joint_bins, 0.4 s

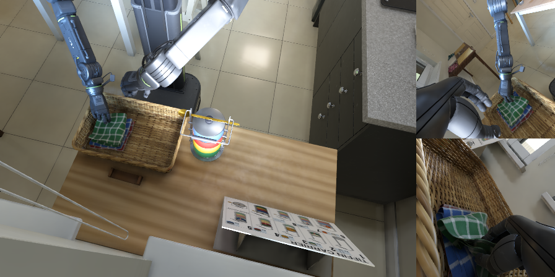R joints 19 9 -53 50 -18 -12 36, 487 -44 48, 24 -3 -97, 79 59 18, 0, tips 14 33 103, 20 47 105, 5 45 105, -8 36 47, -18 35 42. L joints 88 43 -113 82 -45 51 98, 516 160 357, 0 -4 -100, 11 99 -4, 29, tips 13 -18 105, 20 -60 106, 6 -60 105, -8 -34 55, -18 -33 50. Torso joints 943. Base. Camera 945 436 1069, -42 -5 -91, -21 98 4

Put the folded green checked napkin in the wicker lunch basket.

128 129 126 130 130 123 127 0 128 126 128 128 128 128 128 128 128 128 128 128 128 128 128 128 128 128 128 128 128 128 93 128 128 128 128 128 128 128 128 128 128 128 128 128 128 128 128 128 128 128
